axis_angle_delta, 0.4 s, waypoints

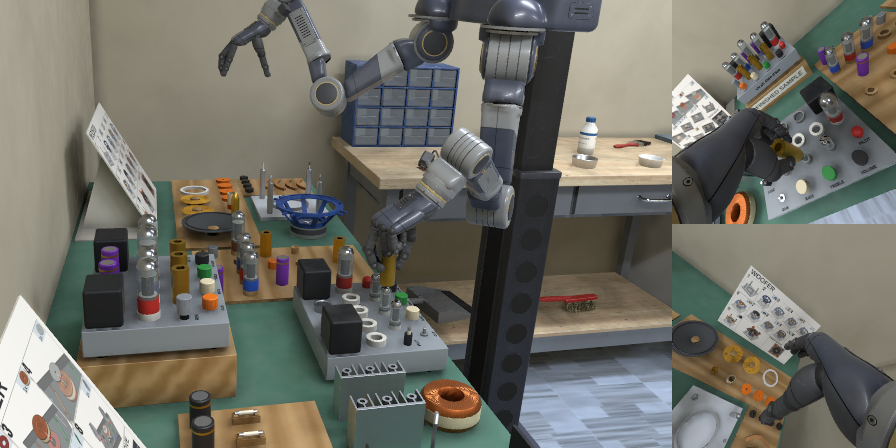R 541 -376 375, 0 0 -100, 100 0 0, 96, tips 15 -12 123, 21 106 124, 4 106 125, -13 107 122, -28 104 102. L 380 424 141, 1 -2 -100, -100 0 -1, 19, tips 15 -30 124, 24 -64 125, 5 -65 125, -10 -43 56, -22 -42 51. Base. Camera 774 1481 595, -25 -91 -33, -97 25 6

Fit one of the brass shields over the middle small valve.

right position: 0.0 0.0 0.0; rotation: 0.99 -0.15 0.01 0.1; thumb: 0.0 0.0 0.0
left position: 0.0 0.0 -2.5; rotation: -0.81 -0.59 0.03 0.5; gripper: 0.4; thumb: 0.1 -2.0 -0.7; index: -0.2 1.1 -0.4; middle: 0.1 0.9 -0.3; ring: 0.0 0.0 0.0; little: 0.0 0.0 0.1
base: 0.0 0.0 0.0
